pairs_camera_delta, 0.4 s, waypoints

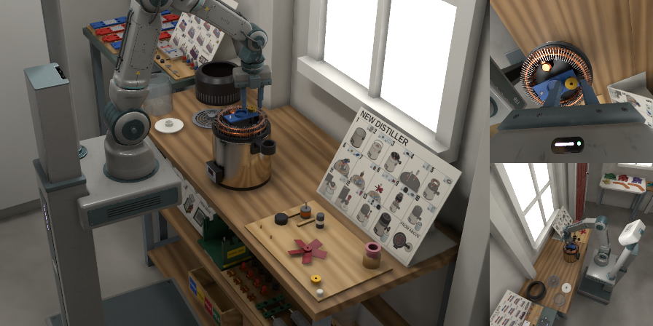R 22 -181 2317, 0 84 55, 98 -10 16, 38. Base. Camera 1363, 0 -84 -55

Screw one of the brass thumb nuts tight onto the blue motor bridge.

position x=+0 y=+2 z=+2 rotation rx=-0.1 ry=-46.6 rz=-30.5 | base forward=+0 left=+0 turn_left=+0.0
